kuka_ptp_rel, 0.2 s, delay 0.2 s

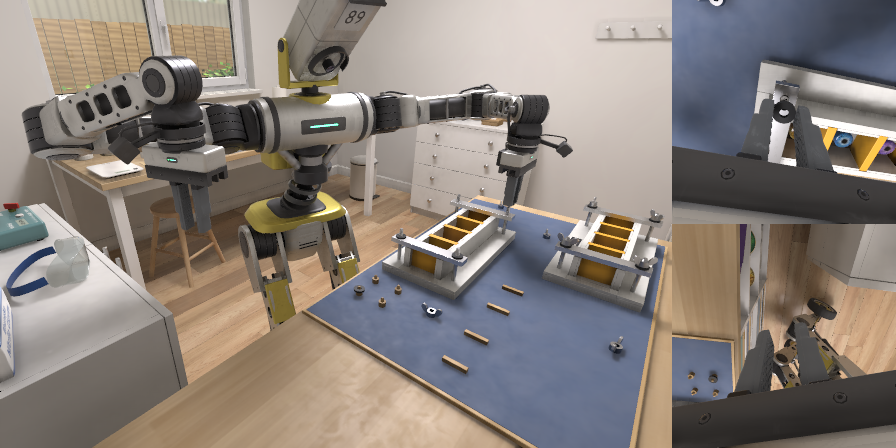R joints 121 81 -98 119 -74 107 92, 330 -350 201, 0 0 -100, -78 -62 0, 22. L joints 105 77 -98 111 -85 95 51, 384 361 123, 0 0 -100, 29 -96 0, 21. Torso joints 371. Base. Camera 904 -432 452, -78 46 -42, 50 86 1

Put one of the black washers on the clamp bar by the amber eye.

L: PTP_REL {A1 -0.73, A2 0.09, A3 -0.29, A4 0.18, A5 -0.53, A6 -0.87, A7 0.04}
L: GRIP(0.0)
